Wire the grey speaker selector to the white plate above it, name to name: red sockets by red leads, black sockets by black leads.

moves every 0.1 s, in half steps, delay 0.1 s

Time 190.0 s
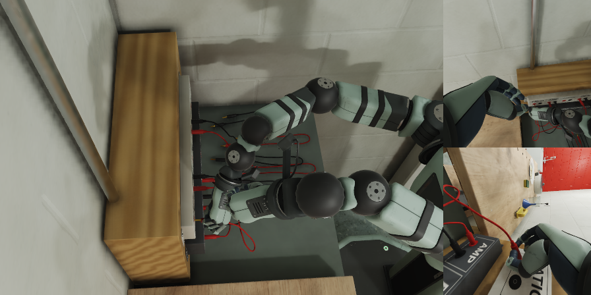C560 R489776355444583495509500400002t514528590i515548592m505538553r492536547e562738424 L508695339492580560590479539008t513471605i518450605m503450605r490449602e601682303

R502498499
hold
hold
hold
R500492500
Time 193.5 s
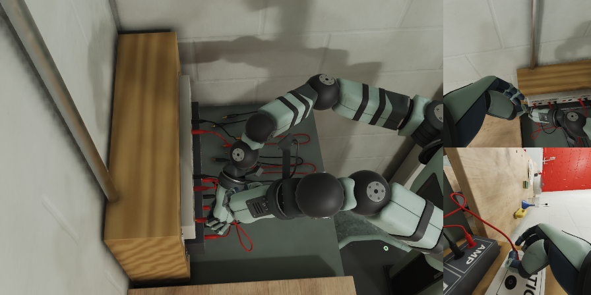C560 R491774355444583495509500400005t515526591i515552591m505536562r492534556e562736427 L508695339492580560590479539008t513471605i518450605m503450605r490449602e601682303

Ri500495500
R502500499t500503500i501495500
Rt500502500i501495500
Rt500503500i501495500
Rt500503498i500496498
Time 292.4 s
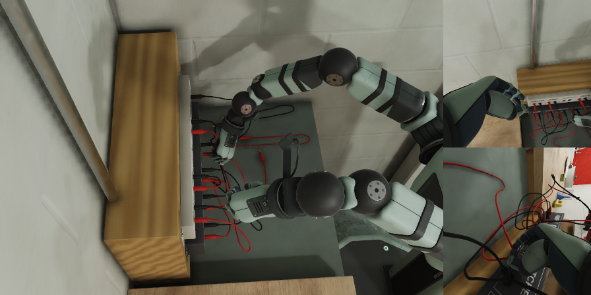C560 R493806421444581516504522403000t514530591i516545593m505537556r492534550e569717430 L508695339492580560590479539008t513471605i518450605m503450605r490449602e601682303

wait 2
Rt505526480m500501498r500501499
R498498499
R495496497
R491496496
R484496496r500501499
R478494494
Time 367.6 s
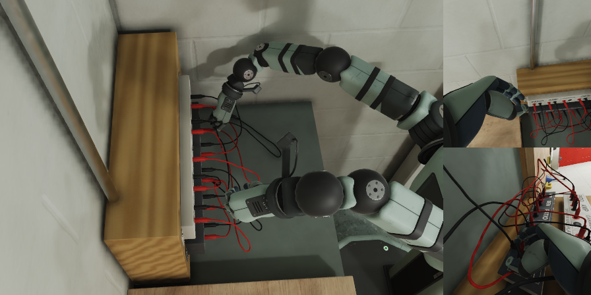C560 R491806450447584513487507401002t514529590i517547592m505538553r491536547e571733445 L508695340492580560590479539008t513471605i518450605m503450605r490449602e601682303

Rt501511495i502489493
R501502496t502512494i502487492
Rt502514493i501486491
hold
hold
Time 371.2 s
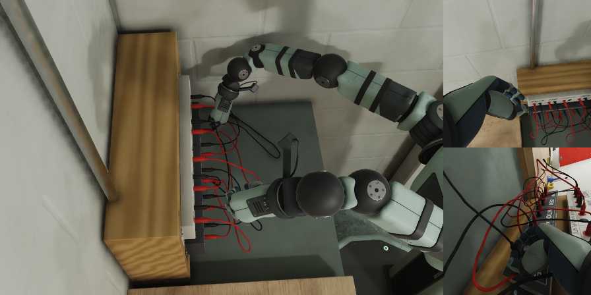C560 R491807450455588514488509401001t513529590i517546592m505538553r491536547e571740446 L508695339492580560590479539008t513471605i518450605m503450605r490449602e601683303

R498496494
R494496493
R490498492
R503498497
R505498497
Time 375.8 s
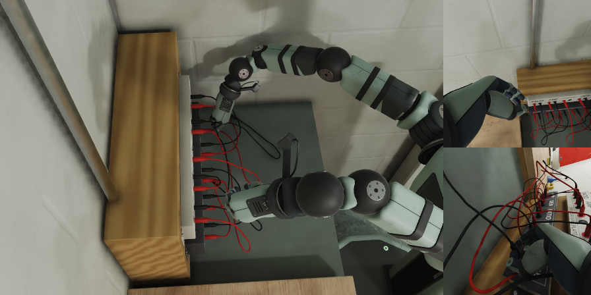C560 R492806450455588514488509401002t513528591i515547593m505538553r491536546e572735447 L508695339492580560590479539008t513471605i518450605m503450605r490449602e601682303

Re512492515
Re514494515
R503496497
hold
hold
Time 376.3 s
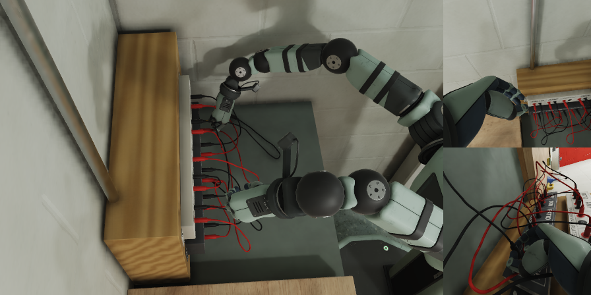C560 R492806450455588513488509401002t513528591i515547593m505538553r491536546e576731451 L508695339492580560590479539008t513471605i518450605m503450605r490449602e601682303

R498496494495496497500
R497496497488492495500
R498498501486492495500
R501498502488494495500t502509496i502491495r500500501
R504498501493496496500t502508496i502492495
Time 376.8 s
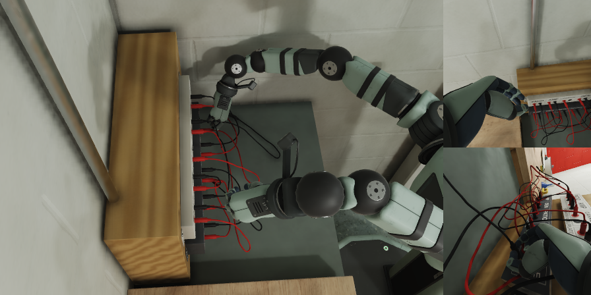C560 R491806449458590504493501400002t513528591i515547593m505538553r491536546e575739452 L508695339492580560590479539008t513471605i518450605m503450605r490449602e601682303

Rt502508497
hold
hold
R503498497
R499496498
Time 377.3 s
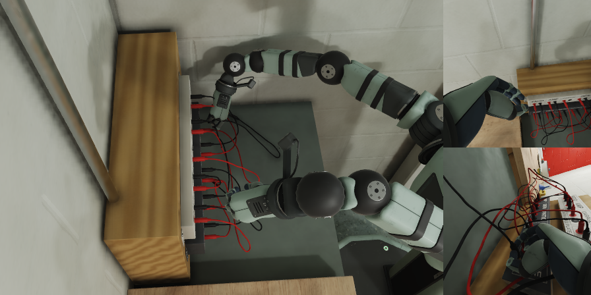C560 R491806450459591501494499400002t514528591i517547593m505538553r491536547e574743452 L508695339492580560590479539008t513471605i518450605m503450605r490449602e601682303

R498494499
R495494497
R493494496
R495496495
R499498496
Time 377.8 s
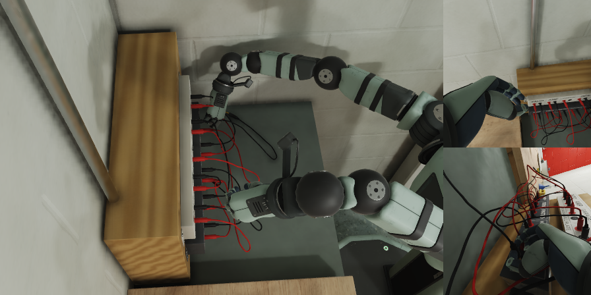C560 R489806450459591501494499400002t514528591i517547593m505538553r491536547e573747450 L508695339492580560590479539008t513471605i518450605m503450605r490449602e601682303

hold
hold
hold
hold
hold
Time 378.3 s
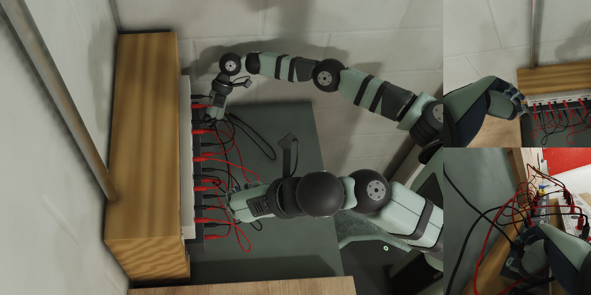C560 R488806450459591501494499400002t514528591i517547593m505538553r491536547e572748449 L508695339492580560590479539008t513471605i518450605m503450605r490449602e601682303

hold
R503498497501500510500
R503498497499500519500
R505496497497500521500
R503496497499500521500
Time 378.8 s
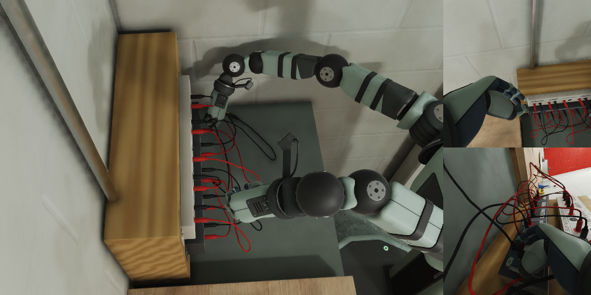C560 R488806450451587501494498400002t514528591i517547593m505538553r491536547e574746451 L508695339492580560590479539008t513471605i518450605m503450605r490449602e601682303

R501496498499502513500
R499496498
R495498497t502509496i501491494
R491498496t502510495i501489493
R492498494t502512495i500488493
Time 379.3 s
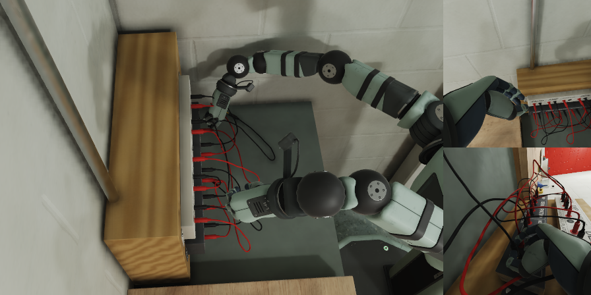C560 R487806450444583501494497400002t514528590i519547592m505538553r491536547e576745453 L508695339492580560590479539008t513471605i518450605m503450605r490449602e601683303

R494498493t502513494i499488492
Rt503514493i502486490
R498498494501500502500t503515493
Rt502510495i501490493m500499502r501499502
R501498496t502502499i500500497m500500505r500499504
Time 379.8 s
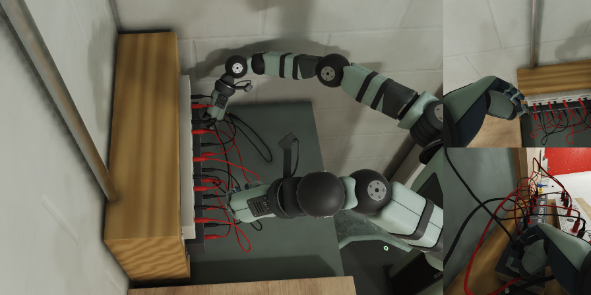C560 R486806450444583500494496400002t513528590i516547593m505538553r491536547e575747452 L508695339492580560590479539008t513471605i518450605m503450605r490449602e601683303

Rt501496501i498507499m500499508r501497506
Rt501495501i498509499m500500505r500498506
Rt501495501i498509500m500500504
Rt500497500i498508500
Rt500499500i498508501
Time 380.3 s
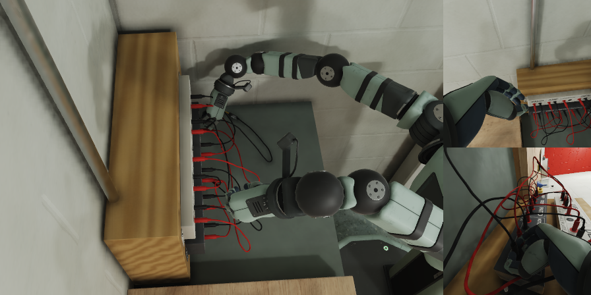C560 R485805450443582500494496400009t514523591i515552590m505537561r492533555e575747452 L508695339492580560590479539008t513471605i518450605m503450605r490449602e601683303

hold
Ri498507502m500499501
R508500490
R514500492
R521502494t500502500i499502502
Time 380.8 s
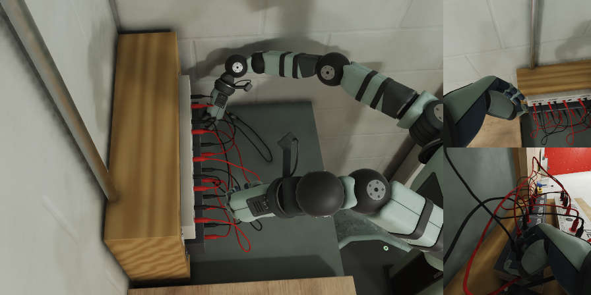C560 R486805450443582500494496400011t514523591i514556591m505537562r491533555e575746453 L508695340492580560590479539008t513471605i518450605m503450605r490449602e601682303

R528504497t500502499i500499500
R533504500t501506498i501493498m500500498r500501499
R525504500t501510495i502489495m500500497r500500498
Rt501513494i502488494r500500497
Ri502491496m500500497
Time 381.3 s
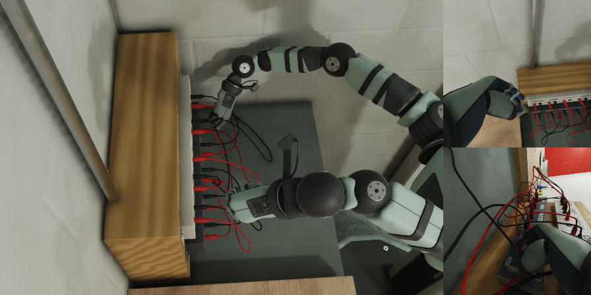C560 R491806450444583500494496400000t515531588i516549589m505537560r491534554e578740455 L508695339492580560590479539008t513471605i518450605m503450605r490449602e601683303

Rt499492504i498506504m500500502r500500502
Rt499490504i498508505
Rt499490504m500499503r500500503
Rm500500502
hold
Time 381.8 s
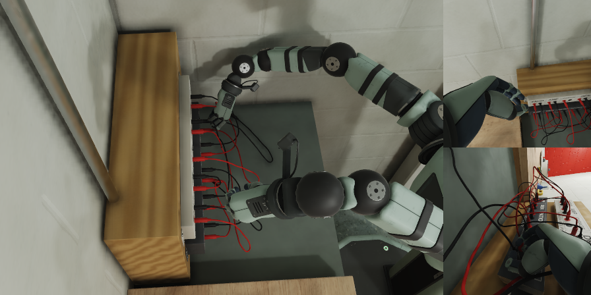C560 R491806450444583501494497400006t514526590i515553591m505536562r491534555e578740455 L508695339492580560590479539008t513471605i518450605m503450605r490449602e601682303

Rt501500500
R505498495t500504500i500496500
R504500493t500505500
Ri501495500
Ri500495500
Rt500502500i500495500
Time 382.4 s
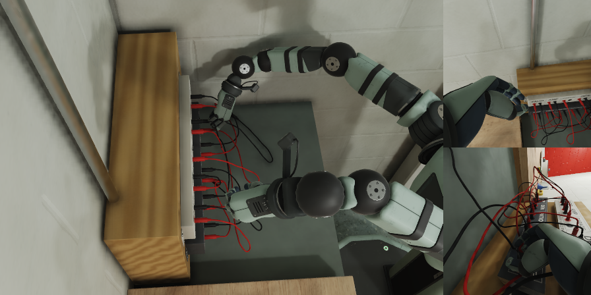C560 R491806450444583501494497400002t514529591i515550591m505536562r491534555e578739455 L508695339492580560590479539008t513471605i518450605m503450605r490449602e601682303

Rt500502500i500495500
Rt500498500i501495500
Rt500501499i500498499
R503498497t502512493i503489492m500500498r500500498
Rt503522487i504482485m500500497
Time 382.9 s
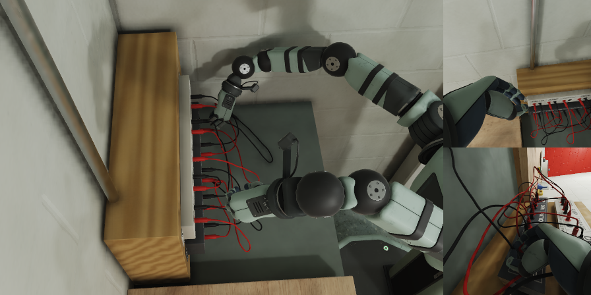C560 R491806450444583501494497400000t514529591i516544592m505536562r491534555e578739455 L508695339492580560590479539008t513471605i518450605m503450605r490449602e601682303

Rt504525483i505479481r500500497
Rm500500497
R499496498t504525482i505478480m500500497r500500498
R498496499r500500498
R491494496m500500497r500500498
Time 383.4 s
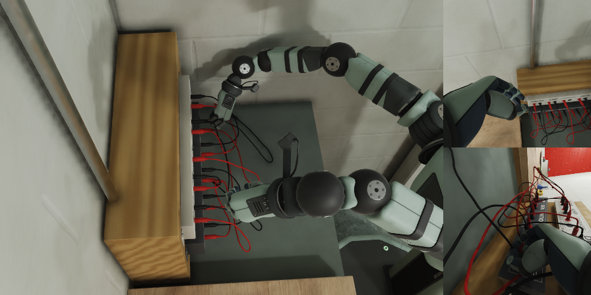C560 R491806450444583501494497400000t514530591i516545593m506536558r492534552e578740455 L508695339492580560590479539008t513471605i518450605m503450605r490449602e601682303

R484494494
R479494491t504525481i505477479m500500497r500501498
R473496491
R479500491
Ri505478481m500501499r500501498
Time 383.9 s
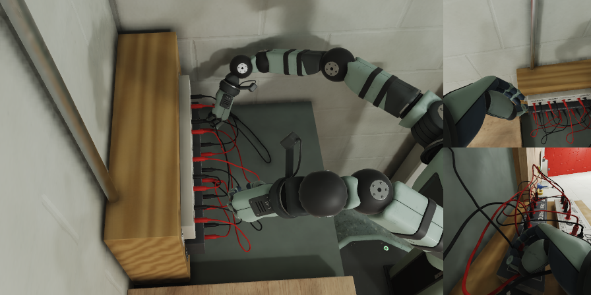C560 R489806450445583500494497400000t515530591i516544591m506536554r491534549e576744454 L509695340492580560590480539008t513471605i518450605m503450605r490449602e600683304

Rt504523484i505479482
Ri504480484m500501499
hold
Rt503523486r500501499
R492492494t502519489i503484488m500500501r500500501
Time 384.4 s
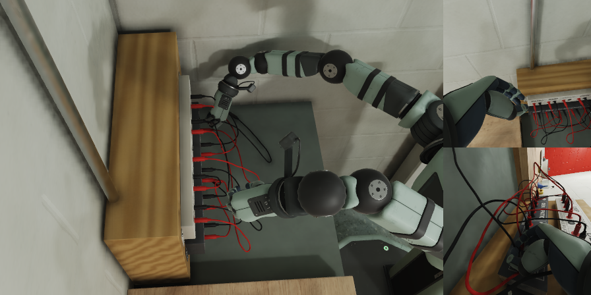C560 R489807450445583501494497400000t516532588i517543590m506538553r491535547e576745453 L509695340492580560590479539008t513471605i518450605m503450605r490449602e600683304

R501496496t500507497i500496497m500499505r500499504
R503498497t499494502i498509501m500499507
R503498497t499491503i498512502m500499507r500498506
R503494495t499490503i498512502r500500505
R507490494t500494501i499511502r500500504
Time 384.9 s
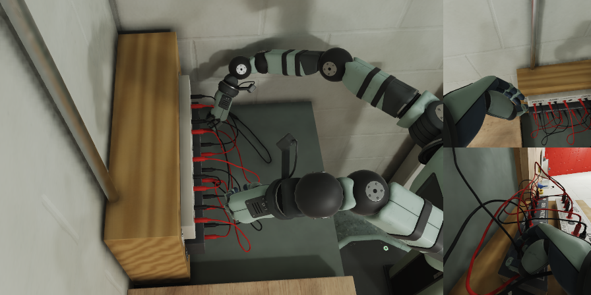C560 R489807450444583501494497400004t514526591i515550591m506536560r492534553e576743454 L507695339492580560590479539008t513471605i518450605m503450605r490449602e601683303

R516482490508498500500t500498500i499510501m500500502r500500502
R526474489519500501500t500501499i499504501
R542476495516510498500t500505499i500497500e521406501
R555484504504522493500t500505500e533420508
R562494506496530491500i501495500
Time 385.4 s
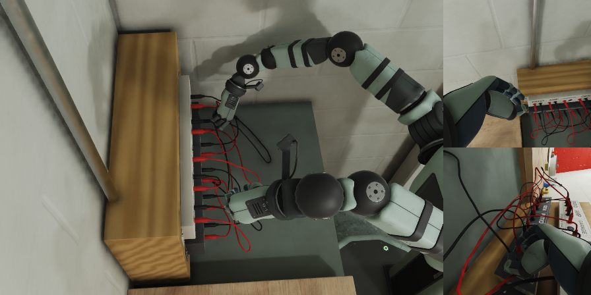C560 R495802450445583511489505401008t514525590i514556592m506536563r492534556e579728454 L508695339492579560590479539008t513471605i518450605m503450605r490449602e601682303

R562498508492532492500i500495500
R560500507489532490500i500495500
R558500507491532490500i500495500
R556502510494534491500t500502500i500497500
R555506512494534493500t500503500i500498500
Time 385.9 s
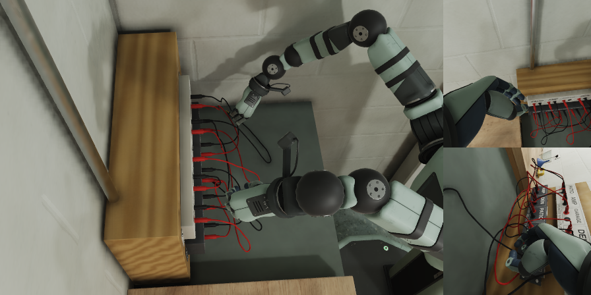C560 R512803453457588520459500409002t514528591i515549592m506536563r492534556e590713457 L508695340492580560590479539008t513471605i518450605m503450605r490449602e601682303

R552510517496534493500t500500499
R549514522496534493500t501505497i501493497m500500499r500500499
R545526527497534495500t500501500i500499500m500501500r501500500
R537538531498534499500t501503499i501497499m500500499r500500499
R527552538501534502500t500500501i500503501m499500500r500500501
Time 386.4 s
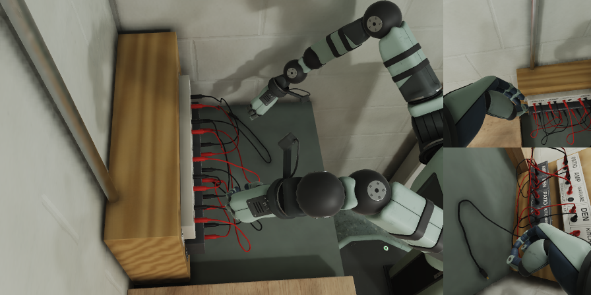C560 R526808460470591528432500427000t515531590i516545591m506536562r492534555e598708460 L508695339492580560590479539008t513471605i518450605m503450605r490449602e601682303

R516568545503534503500
R502578547505534505500
R490580546508532506500i499502500e476576519
R469570537511522511500t500496500i499505500
R447558527515508519500t500492500i499508500
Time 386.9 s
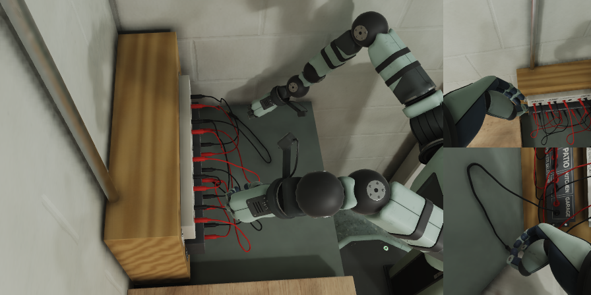C560 R526829473476588541412499452000t515532590i516548591m505536562r492534556e595723466 L508695339492580560590479539008t513471605i518450605m503450605r490449602e601683303

R438540516512502515500i499507500
R441524512506500509500
R451512509
R464506505
R480500503
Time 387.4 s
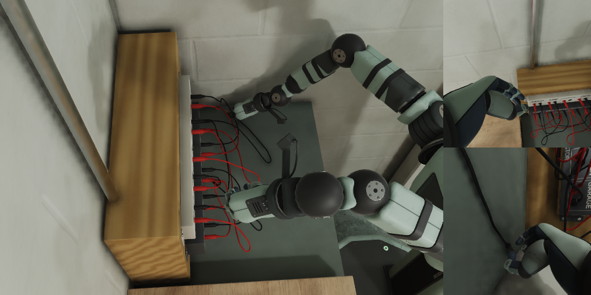C560 R511837478469583547412494453009t515524590i515555592m505536562r492534556e585738462 L508695339492580560590479539008t513471605i518450605m503450605r490449602e601683303

R494498500
hold
hold
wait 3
R501496502
hold
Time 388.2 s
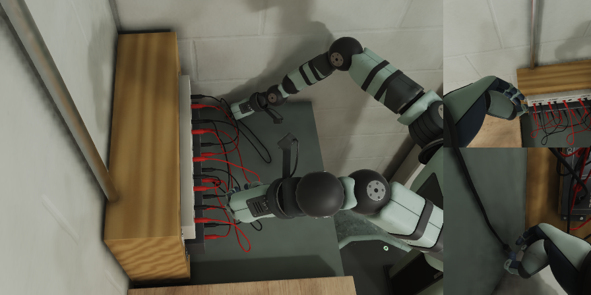C560 R509838479469583547412494453009t515524590i515555592m505536562r492534556e583740461 L508695339492580560590479539008t513471605i518450605m503450605r490449602e601683303

hold
R502508499500502500500
R502518501500506500500
R502520501
R502516499t500501500i500498500
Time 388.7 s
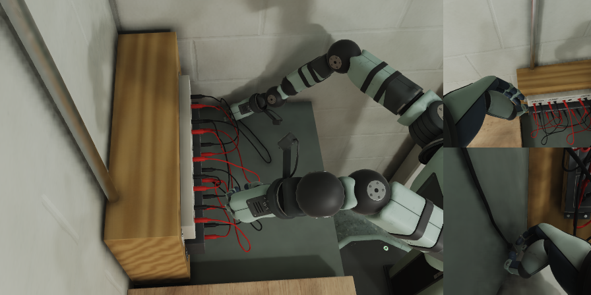C560 R508840480471583548411494455009t515524590i515555592m505536562r492534556e582742460 L508695339492580560590479539008t513471605i518450605m503450605r490449602e601683303

R501508498t500505500i501495500
R503504497
Rt501503501i500495500
R504506499i500495500
Rt501497501i500499500
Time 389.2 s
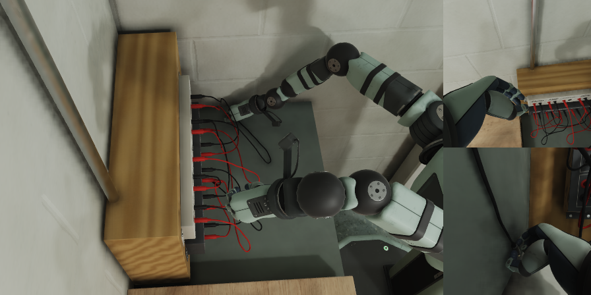C560 R508842479470582548411494455004t514528590i515551592m505536562r492534556e581744460 L508695339492580560590479539008t513471605i518450605m503450605r490449602e601683303

R504506501501500498500t501501499i500497498r500500499
Rt501505497i501494496m501500498r500500497
Rt502507497i502492496m501500497
hold
Rt501507498i501492497m500500497r500500498
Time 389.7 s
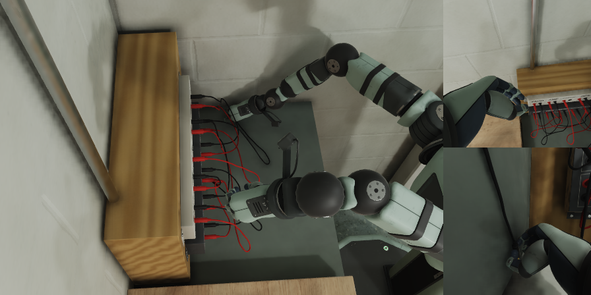C560 R508842480470582548411494455002t514529589i516549590m506536559r492534553e581744459 L508695339492580560590479539008t513471605i518450605m503450605r490449602e601683304

R508500498t501509497i501490496r500500498
R508484498t502510496i502489495m500500497r500500498
R508464498t502511495i502488494r500500498
R525450485498500499500t501508496i501491495m500500497r500500498e525452518
R551448472495500495500t501504499i497495497r500500498e540440525
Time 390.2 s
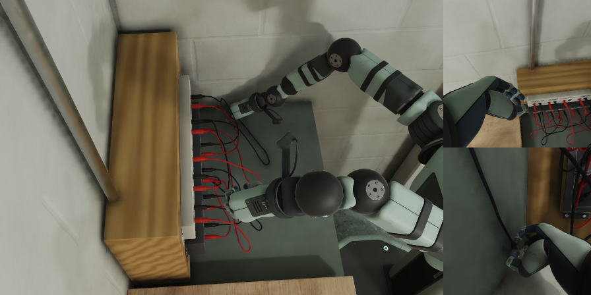C560 R509837479471583548411495455000t514530589i521547591m506536556r492534551e582741460 L508695340492580560590479539008t513471605i518450605m503450605r490449602e601683304

R572462460490498492500i496495497r500500498e546444525
R583476453487498489500t502506498i499493496m500501499r500501498e545456523
R577474455489496489500t502508497i501492496
R565462456489490490500t502510496i502491495m500501499
R545450465492478492500t502511495i502489494m500501499r500501499
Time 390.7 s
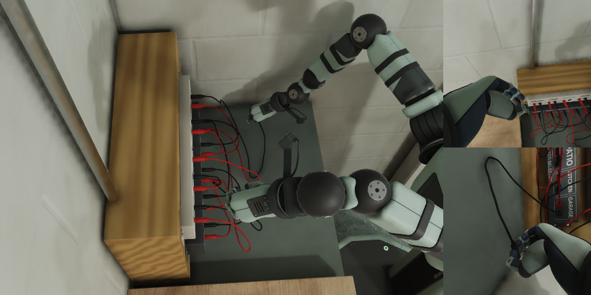C560 R528828468477589539412498453001t515529590i516549592m506537553r492535548e595726467 L508695339492580560590479539008t513471605i518450605m503450605r490449602e601682303

R524442475494468493500t502512494i502488493
R511436480497466495500t502512493i502487492
R506436482497466495500t502510494i502489493r500501500
R504436482497464495500t501506497i502493496
R502436485499464496500t500505498i501495497
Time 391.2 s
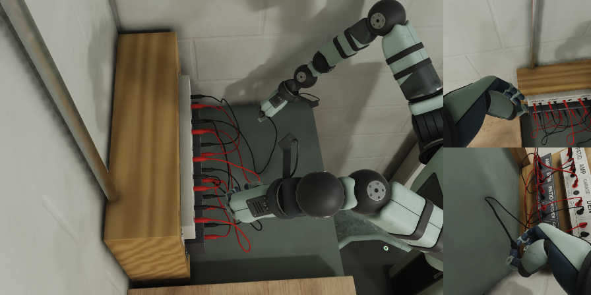C560 R533812461473592526429499429001t515529590i516548592m506538553r492536547e602711465 L508695339492580560590479539008t513471605i518450605m503450605r490449602e601683303

R500436484499466496500
R499434480498466494500
R495432474498466494500e508476483
R489426468499470496500
R483420459499472498500
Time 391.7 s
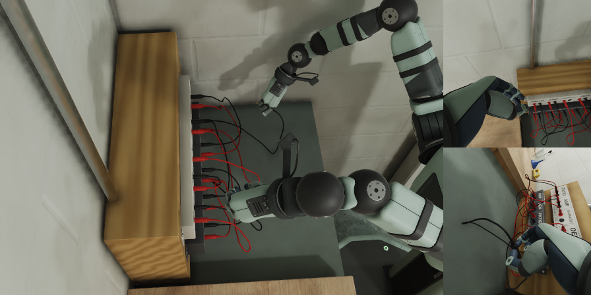C560 R532794455470594515456501410002t515529590i515549592m506538553r492536547e605702459 L508695339492580560590479539008t513471605i518450605m503450605r490449602e601683303

R479416452500470500500
R473416447500470500500
R470422442498472501500
R462438434497478505500
R452454428495486512500
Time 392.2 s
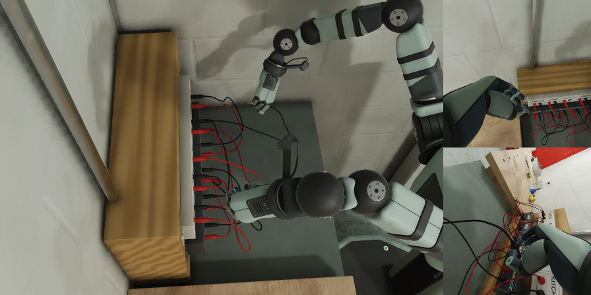C560 R524772441467594506482500402002t515529590i515549592m506538553r492536547e604695452 L508695339492580560590479539008t513471605i518450605m503450605r490449602e601683304

R446474423492492517500
R444492422489496520500i501493497
R442500422487496520500t501507497i502492496
R440502423487496520500t501508496i502491495
R439506427491498519500t501510495i502490494
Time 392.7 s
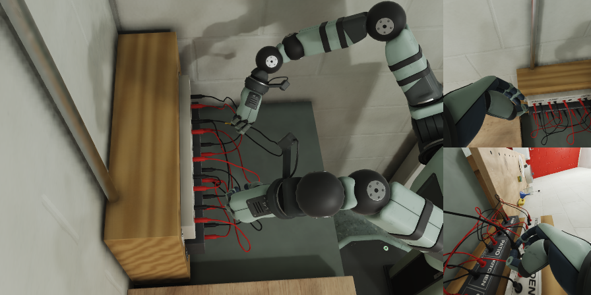C560 R507768419452588495490489401002t515529590i516548592m506538553r492536547e595698449 L508695339492580560590479539008t513471605i518450605m503450605r490449602e601683304

R441510435492498517500t501511494i502489493
R446518454494500510500t501512494i502488492
R452524476497500505500
R464522489t501510495i502489494
R476518496t501506497i502493496
